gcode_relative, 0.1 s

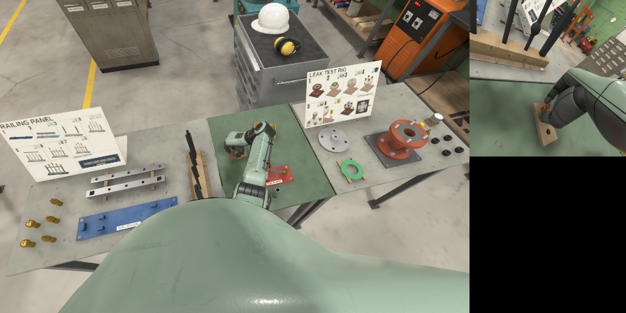R 644 -148 893, 3 4 -100, 64 77 5, 9, tips 20 36 148, 21 77 150, 8 52 89, -13 49 80. Base. Camera 96 -17 1791, 50 -13 -86, -24 -97 0

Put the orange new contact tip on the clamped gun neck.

G91 G1 X0.0 Y0.0 Z0.0 A0.0 B0.0 C0.0 S2.9
